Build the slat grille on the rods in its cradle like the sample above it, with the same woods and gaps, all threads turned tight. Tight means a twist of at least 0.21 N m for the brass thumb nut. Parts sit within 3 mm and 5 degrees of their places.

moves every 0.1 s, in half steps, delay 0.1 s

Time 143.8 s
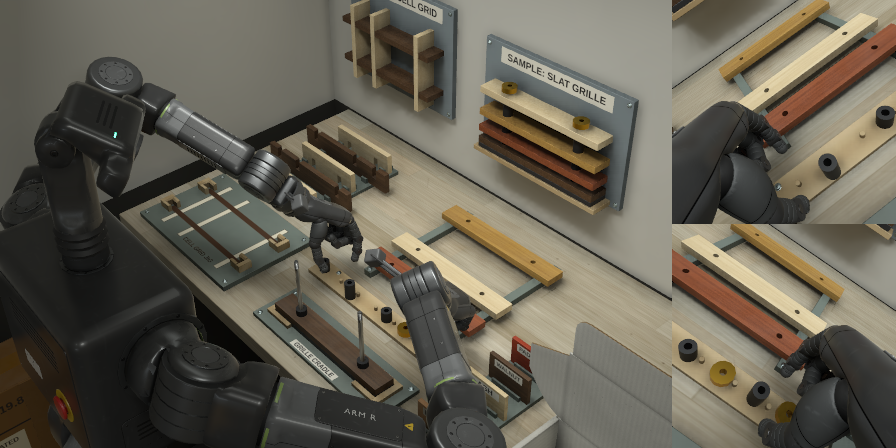C537 R527785550485598512570502571030t516516624i515578625m506543574r490540566l479539559e523740447 L489785598508598482412498452030t515484625i515422625m506456574r490460566l478461559e395707621

R570498557485520483500 L575498555519476509500
R557500546487516485500 L559500546518480507500
R542500533491512487500 L542500533514484507500
R521498517 L521498515
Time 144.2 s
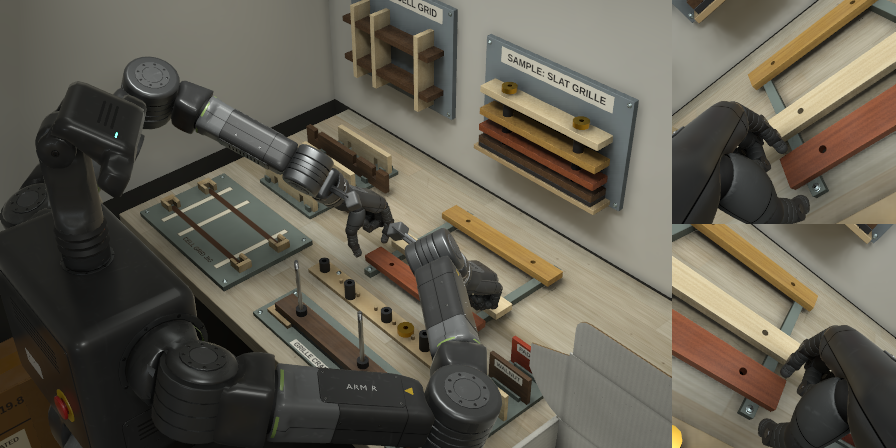C537 R540785559495600504578501562030t516516624i515578625m506543574r490540566l479539559e523738462 L502785608503600495420500440030t515484625i515422625m506456574r490460566l478461559e410706616

hold
hold
hold
R498508500e500498502 L500508502
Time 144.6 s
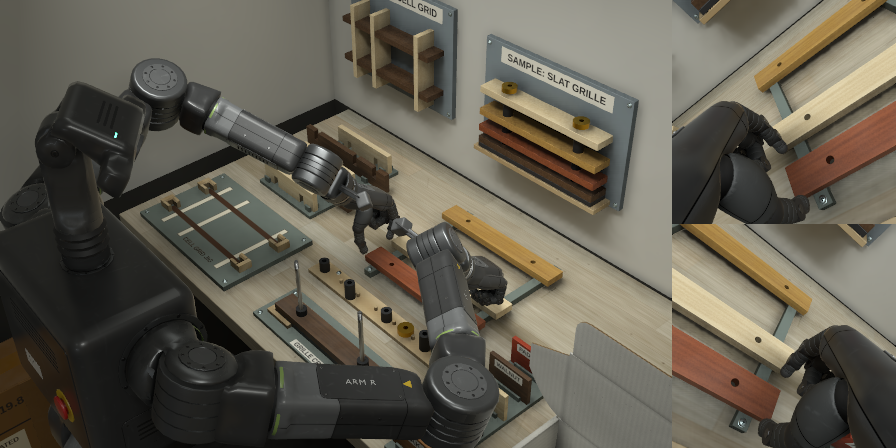C537 R541785560497600504579500561030t516516624i515578625m506543574r490540566l479539559e523738463 L503785609503600496421500439030t515484625i515422625m506456574r490460566l478461559e411706615

R500518502 L500518502
R500528502 L500528502
R498532502 L500532500
R498530500 L498532500500498500500
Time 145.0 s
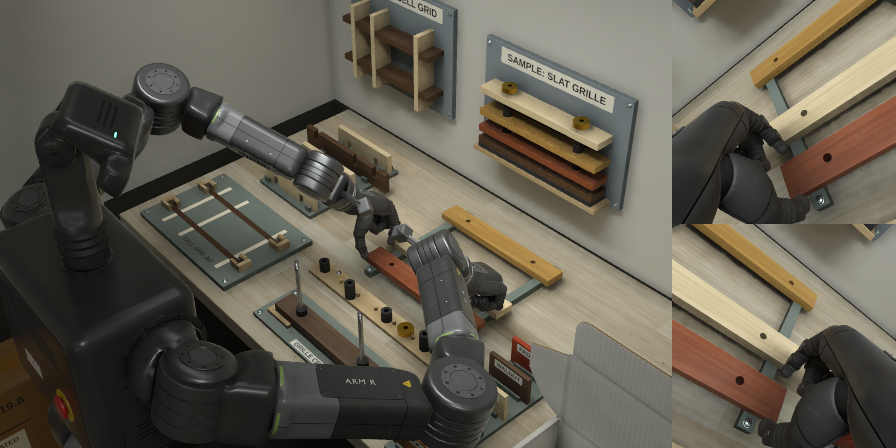C537 R541790560497600504579500561030t516516624i515578625m506543574r490540566l479539559e523739463 L503790609503600496421500439030t515484625i515422625m506456574r490460566l478461559e412708615

R498522500 L498522498
R498512498 L498510498
L498502498
R500498498
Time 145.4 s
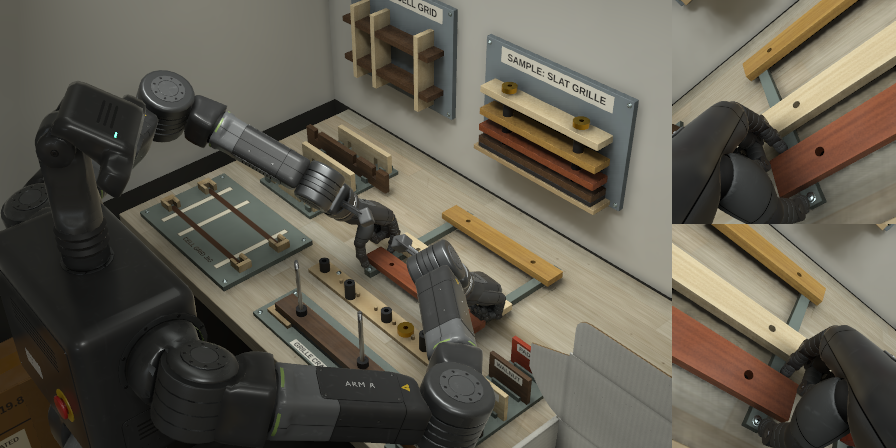C537 R541794561497600504579500561030t516516624i515578625m506543574r490540566l479539559e522742464 L503794609503600496421500438030t515484625i515422625m506456574r490460566l478461559e413712615

hold
Rt500503500i500497500 Lt500497500i500502500
Rt500505500i500495500 Lt500495500i500504500
Ri500495500 Lt500495500i500504500
Rt499504500i499495500 Lt500495500i500505500
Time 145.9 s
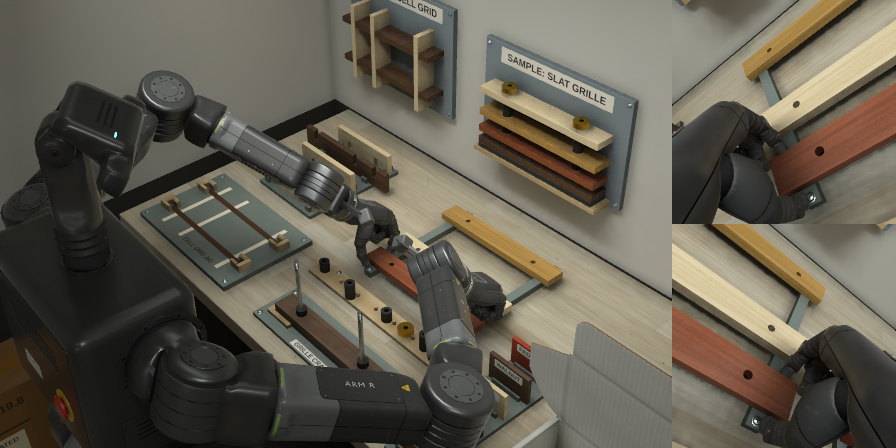C537 R541794561497600504579500561024t516520624i515574626m506543574r490540566l479539559e522742464 L503794609503600496421500438024t515480625i515425625m506456574r490460566l478461559e413712615

Rt499504500i499495500 Lt500495500i500504500
Rt500502500i501497500 Lt500498500i500502500
Rt501507499i502492498m500500498r500501498l500501499 Lt500493498i500507499m500500498r500500499l501500499
Rt501512498i502487497m500500497r500500497l501500497 Lt500488497i501512497m500500497r500500497l501500497
R498494500t501514497i501486497m500500497r500500497l501500497 L498494500t501486497i502514497m500500497
R496476498t500515497i501486497m500500497r500500497l501500497 L498476498t501485497i502515497m500500497r500500497l501500497e496480500
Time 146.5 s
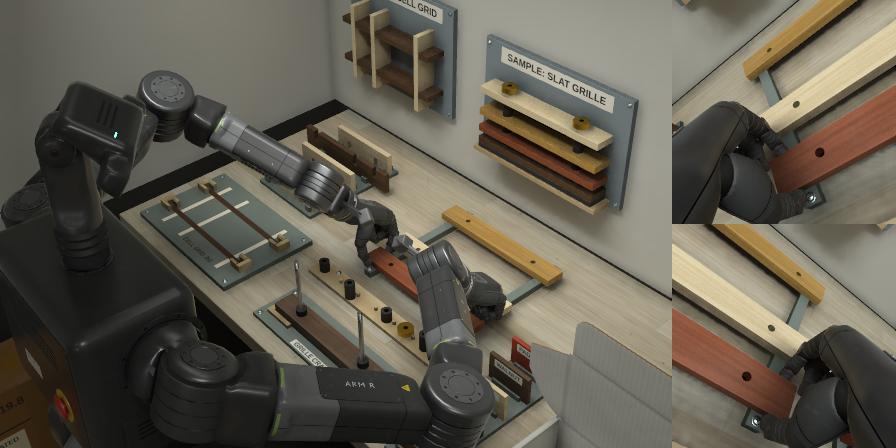C537 R541794561497600504579500561021t516521624i516571625m507543572r490540564l479539557e522742464 L503794609503600496421500438021t515478624i515428625m506456572r490460564l479461557e413712615

R492456493m500500497r500500497l500500497 L492456493m500500497r500500497e490468501
R477442480t501515497m500500497r500500497 L477442480i501514497m500500497r500500497l500500498e480460505
R458436467m500500497r500500497l500500498 L458436467m500500497r500500497l500500498
R445434458 L445436456
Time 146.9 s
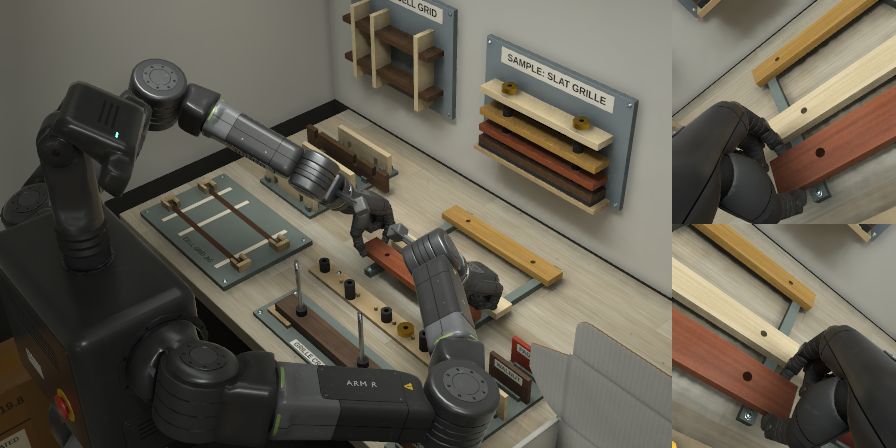C537 R537784557497600504579500561021t515522624i515571625m507543568r490540560l479539554e524738460 L499784606503600496421500438021t515478624i515428625m507456568r490460560l479460554e408704616

R437434452m500500497r500501497l500501498e508472464 L437436452m500500497r500499497l500499498
R433436448e508468464 L433436450
R433436448m500500497 L433434450m500500497l500499498
R433436448 L433434448m500499498r499499499l500499499
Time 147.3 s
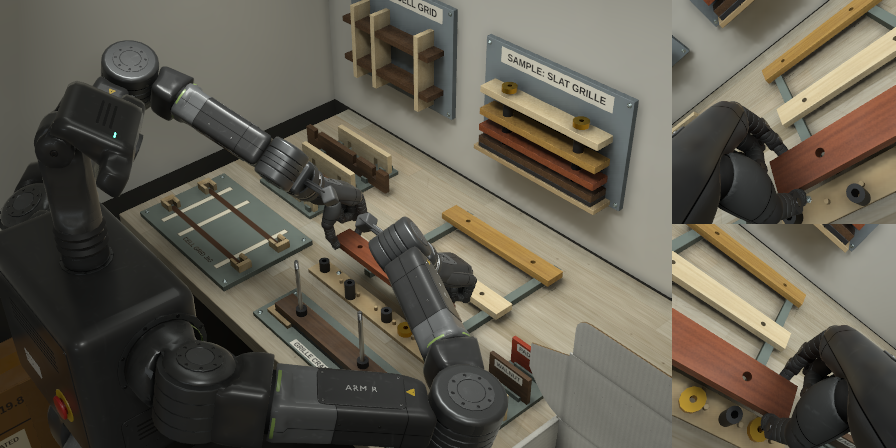C537 R524771547497600504579499561021t515522624i515571625m507544565r490541557l479540552e525732453 L486771596504600496421500438021t515478624i515428625m507456565r491459557l479459552e398696618

R435436450m500501498r499501499l500501499 L435436448e460460497
R439442452 L437444452e462462496
R443452454 L441452456r500499499e466470496
R450470461m500501500r500502499l500501500 L450472461e476482498
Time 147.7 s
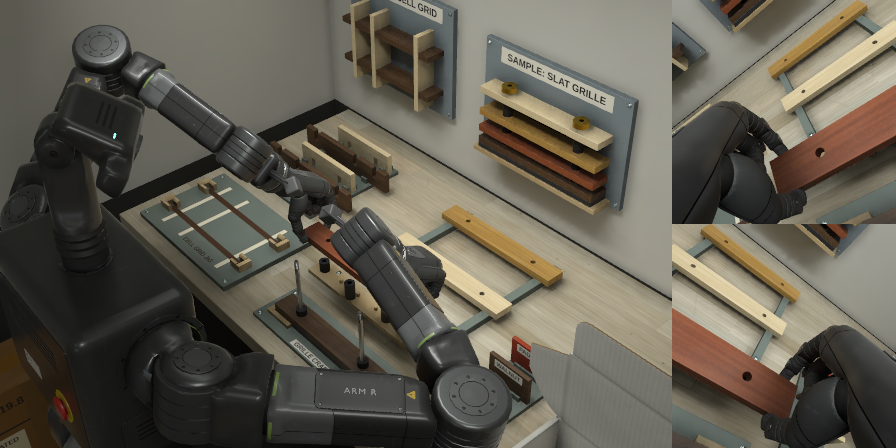C537 R511759537497600504579499561021t515522624i515571625m507544563r490542556l478541551e526727449 L473759586504600496421500438021t515478624i515428625m507455563r490458557l478459551e390689618

R460488469 L462488469e486490499
R477498482 L477498482
hold
hold
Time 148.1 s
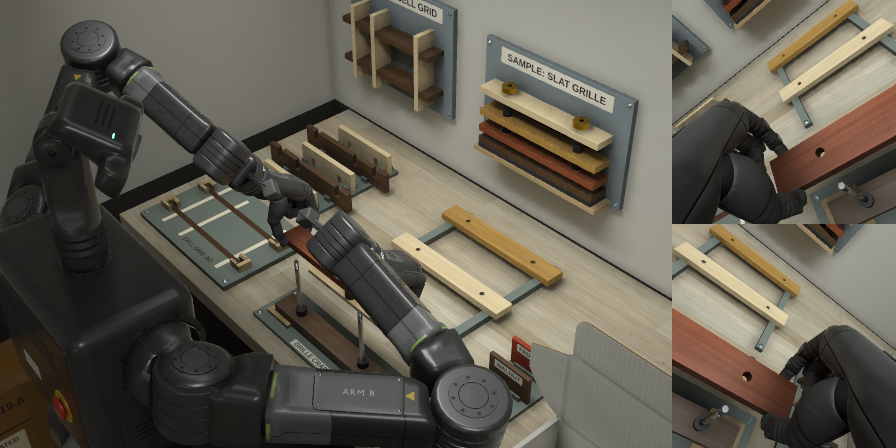C537 R506758533497600504579500561022t515522624i515571625m507545563r490543556l478542551e526727448 L468758582503600496421500438021t515478624i515428625m507455563r490458556l478459551e388688618

hold
hold
R487498489 L487498491
R475500482 L475500482
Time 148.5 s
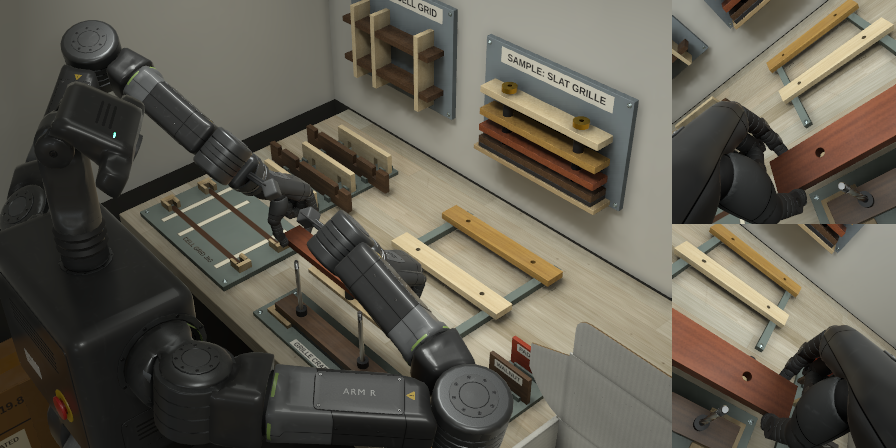C537 R505758532497600504579500561022t515522624i515571625m507545563r490543556l478542551e526727448 L467758581503600496421500438021t515478624i515428625m507455563r490458556l478459551e388688618

R471500478 L471500478
R475500480 L475500480
R485502487 L483502487
R492502493 L491502491
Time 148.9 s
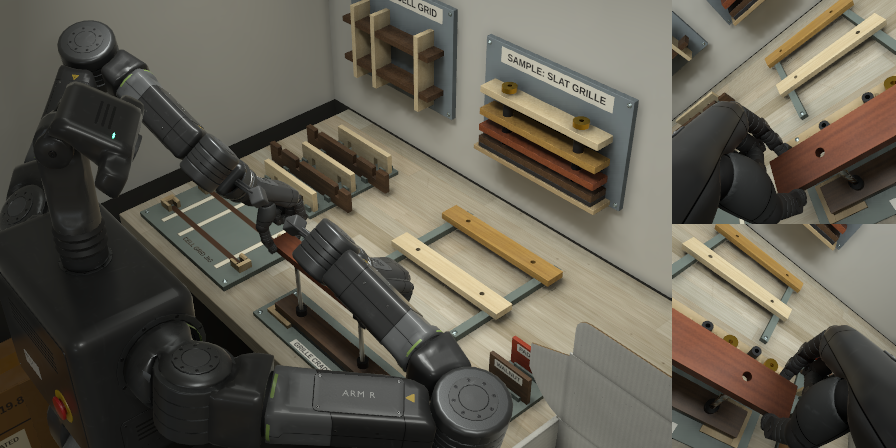C537 R501758529497600504579500562022t515522624i515571625m507545563r490543556l478542551e526727447 L463759578503600496421500438021t515478624i515428625m507455563r490458556l478459551e387688618

R496504496 L496504496
R498506498 L498506498
R498510500 L498510500
R498512500 L498512500
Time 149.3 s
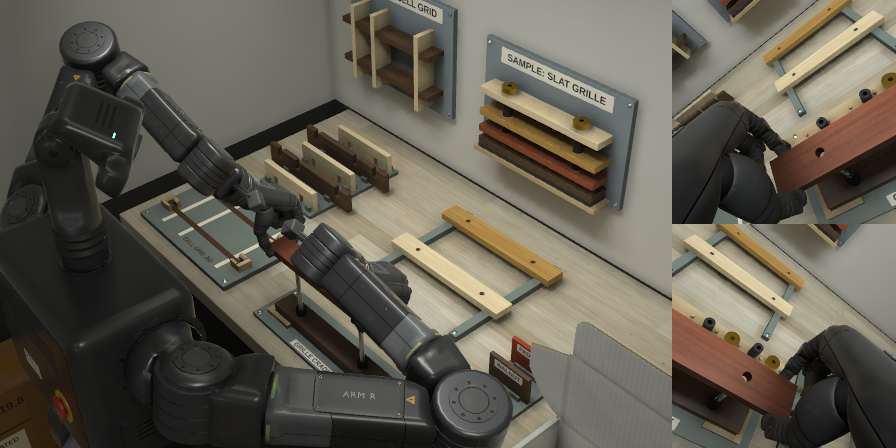C537 R500760529497600504579500561022t515522624i515571625m507545563r490543556l478542551e526728447 L462760577503600496421500438021t515478624i515428625m507455563r490458556l478459551e388689618

R498512498 L498514500
R498512498 L498514498
R498512498 L498512498e506504500
R498512500 L498510500e504500498
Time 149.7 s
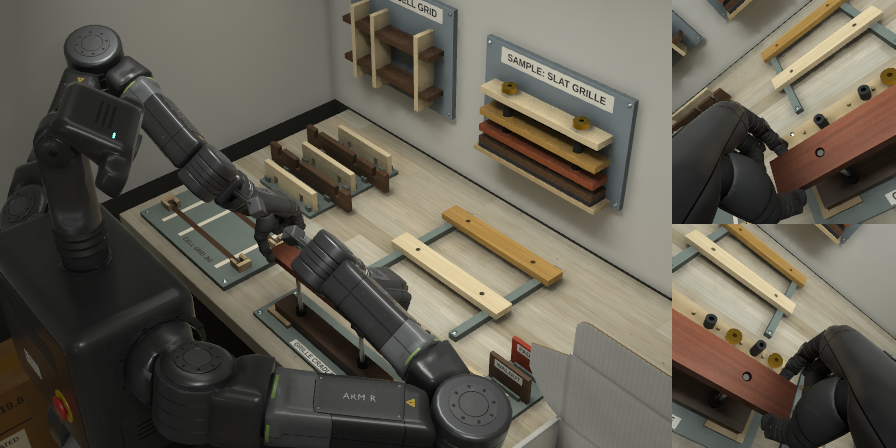C537 R500763528497600504579500561022t515522624i515571625m507545563r490543556l478542551e525730446 L462764577503600496421500438021t515478624i515428625m507455563r490458556l478459551e389691619

R500506500 L500506500
hold
hold
hold
R498504498 L498504500
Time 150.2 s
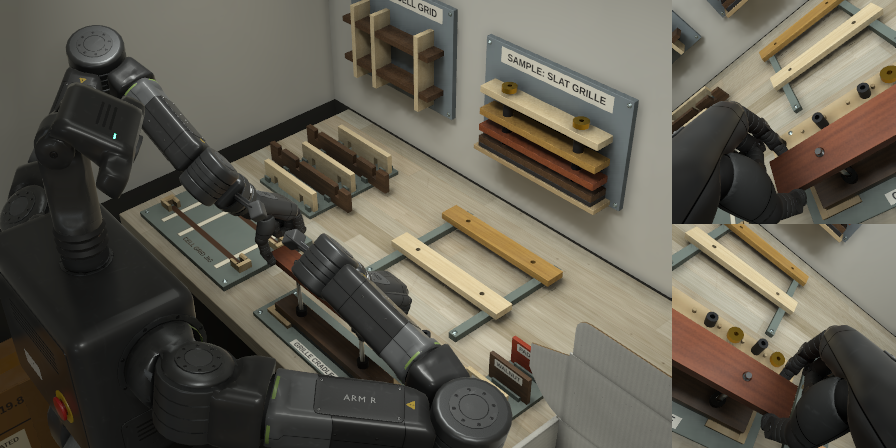C537 R500764529497600504579500561022t515522624i515571625m507545563r490543556l478542551e525731446 L462765577503600496421500438021t515478624i515428625m507455563r490458556l478459551e389691618

R498512498 L498512500
R498524498e499506492 L498524498
R498534500 L498534498
R500548500 L498546500
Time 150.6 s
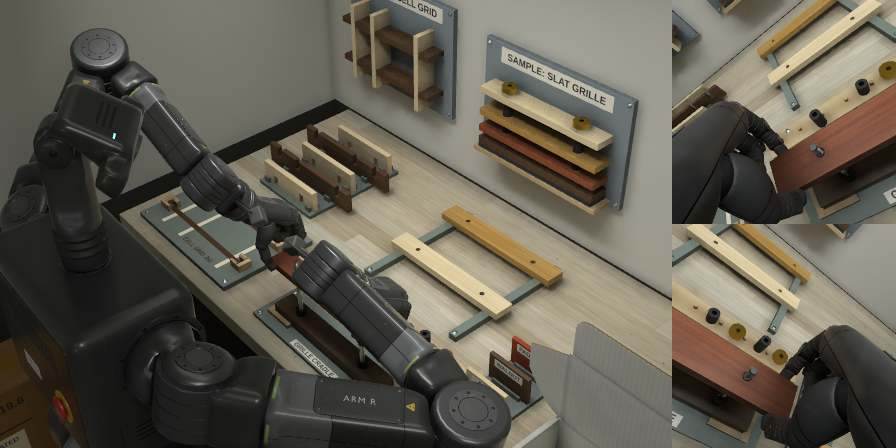C537 R500769529497600504579500562022t515522624i515571625m507545563r490543556l478542551e525732445 L462769577503600496421500438021t515478624i515428625m507455563r490458556l478459551e391693619

R498558500 L498556500
R498562498 L500562500
R498560498 L498560500e522540501
R500544498e495520490 L498544498e518526501
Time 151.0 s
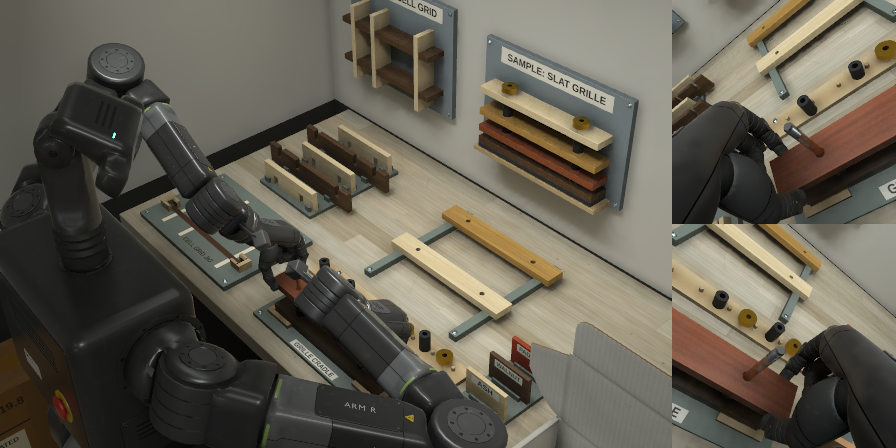C537 R500780529497600504579500562022t515522624i515571625m507545563r490543556l478542551e524737444 L462780577503600496421500438021t515478624i515428625m507455563r490458556l478459551e394700620

R498528498 L498528498e512514501
R500510500 L500512500
R498510500 L498510500
R498502500 L498502500
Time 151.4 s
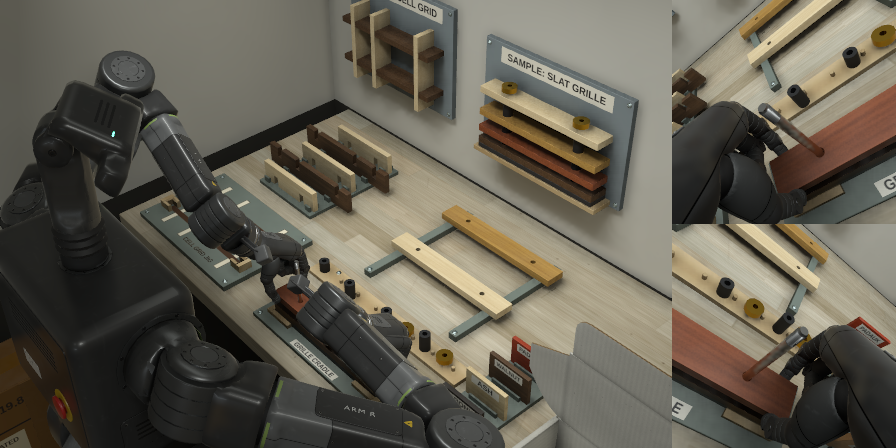C537 R500787529497600504579500561022t515522624i515571625m507545563r490543556l478542551e522741443 L462787577503600496421500438021t515478624i515428625m507455563r490458556l478459551e397704620

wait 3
Rt501508499i501493499 Lt500492499i501507499
Rt501500500i500499500 Lt500501500i500501500
Rt500499500i500501500 Li500499500
Rt500498500i500501500 Lt500501500i500498500
Rt500498500i500502500 Lt500502500i500498500
Rt500498500i500503500 Lt500503500i500498500
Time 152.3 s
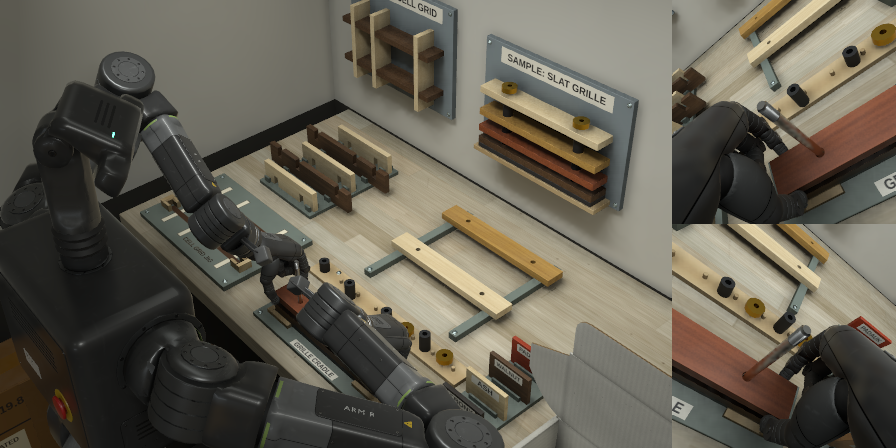C537 R500786529497600504579500561025t515519625i515574626m507545563r490543556l478542551e522741443 L462787577503600496421500438025t515480625i515425625m507455563r490458556l478459551e397704620

Rt500495500i500506500m500499504r500498504l501498502 Lt500506500i500495500m500501504r500500503l500501502
R498494498m500498507r500499503l501498503 L498494498i500496500m500501507r500501504l500502505
R498476498m500498508r500498507l501498505 L498476500m500501507r500503504
R500454500502498500500m500500506r500500504l500499504 L502460504498502498500m500500506r500501505
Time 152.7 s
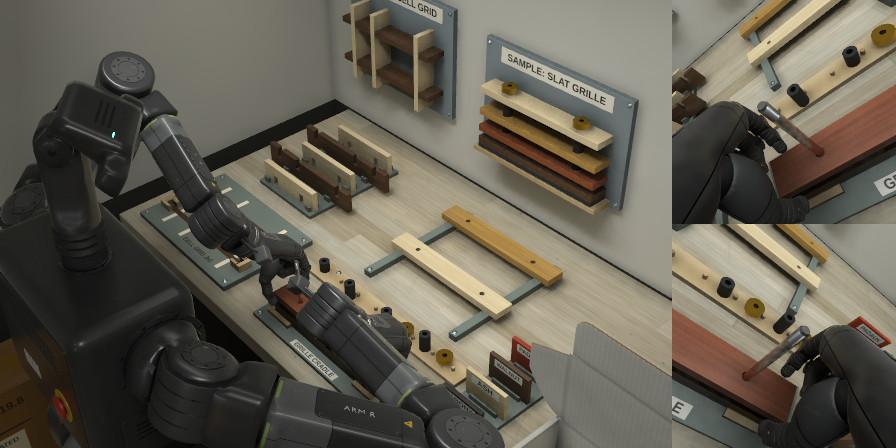C537 R500785529497600504579500561032t515514625i515579626m507543570r490541560l479540554e523740443 L462785577503600496421500438032t515485625i515421625m507457570r490459560l478461555e396703620

R500432500502496502500m500500504r500500504 L508464525492510495500m500500504r500500504l501500502
R500416498504492506500r500500502l500500502 L517480547486518493500r500499503
R500404502505488508500m500500502r500500502 L520496563481524491500r500500502l501500502e407524512
R501398510509486511500l501500502e509448485 L522504570479526491500m500500501r500500502l500500502e415528512
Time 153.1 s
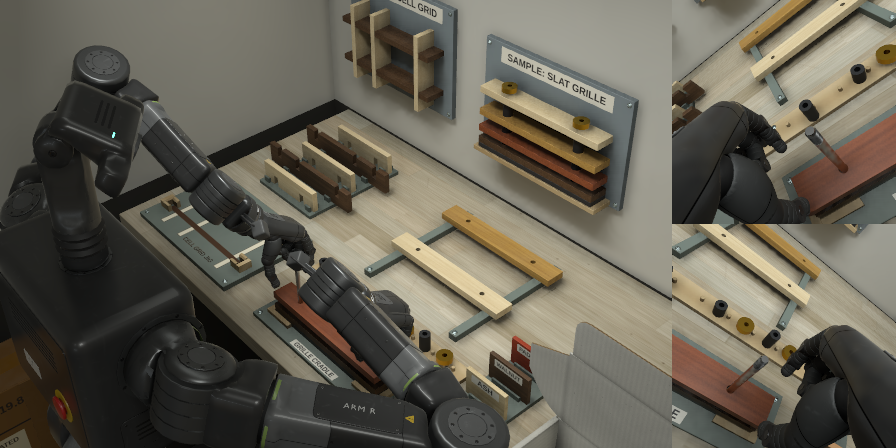C537 R501769529493600507576501566032t515514625i515579626m507543574r490541564l478539558e524732441 L466780585506599486415498448032t515486625i515421625m507457573r490460564l479461558e382703622

R508410537509484513500r500499501 L522508570479526491500e438524504
R516428563511482513500r500499501 L525506570479526489500l500500501e456518501
R519462581509482513500r500499501l500500501 L524508566481526489500e474526502
R520486588509486511500 L522508562483524489500e484530503
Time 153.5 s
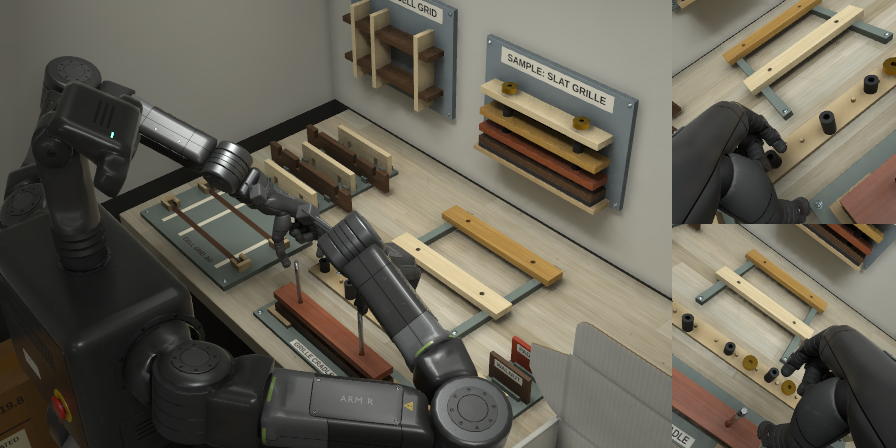C537 R503754540483598512567503574032t515514625i515579626m507543574r490540565l479539559e526726446 L470782599509595470407497464032t515486625i515421625m506457574r490460566l478461559e372708623

R520504592509486509500 L522504556485520491500e494540504
R522518594509484511500e496524558 L519504549484518493500e502544504
R519542583511482513500e491534544 L512500533488514493500e504532502
R516568565513482513500e488546523 L505496512
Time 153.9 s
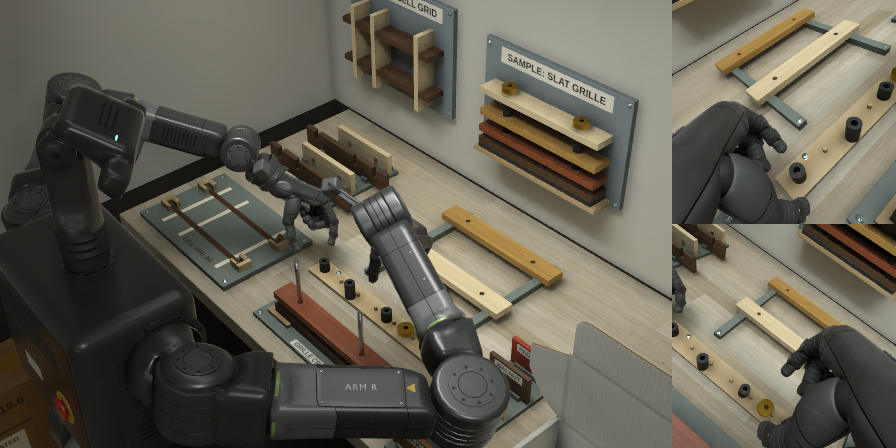C537 R507757560474595515557503582032t515514625i515579626m507543574r490540566l479539560e525731457 L475783609510591459403500476032t515486625i515421625m506457574r490460566l478461559e372715624

R510598537511484513500e486564503
R507604514511486511500e485562487 L500496494
R502594500509488509500
R500576496508490507500
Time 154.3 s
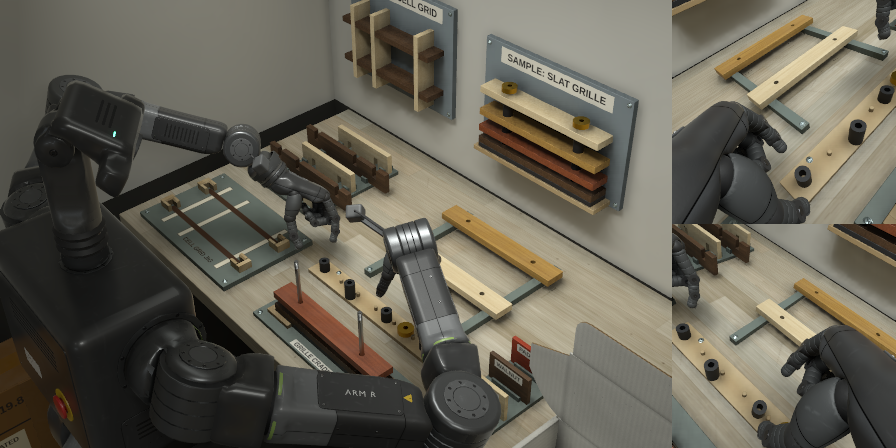C537 R508778565464592518548501588032t515514625i515579626m507543574r490540566l479539560e523743457 L475783609510591459403500477032t515486625i515421625m506457574r490460566l478461559e372716624

R500542498
R500518498
hold
hold
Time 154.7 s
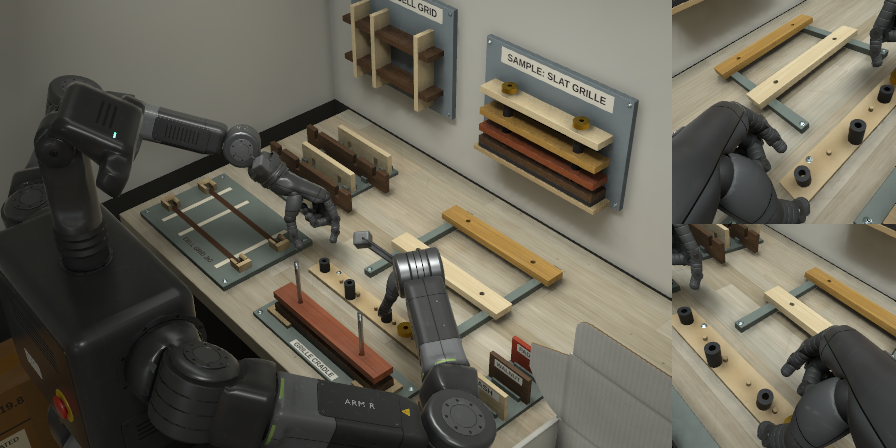C537 R508783565463591519546500589032t515514625i515579626m507543574r490540566l479539560e522746456 L475783609510591459403500477032t515486625i515421625m506457574r490460566l478461559e372716624

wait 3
R498498496
hold
R500498496
hold
hold
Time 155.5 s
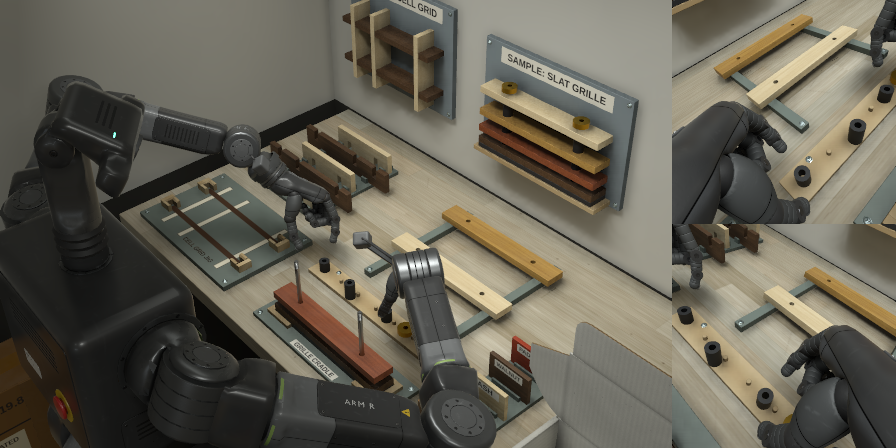C537 R508783565463591519546500589032t515514625i515579626m507543574r490540566l479539560e522746455 L475783609510591459403500477032t515486625i515421625m506457574r490460566l478461559e372716624

R495508510t500504500i500496500 L509508491t500496500i500503500
R491522519t500505500i500495500 L515520483500502500500t500495500i500505500
R489536519t500505500i500494500 L515536483t500495500i500505500
R491542511t500504500i500494500 L511542489t500495500i500505500
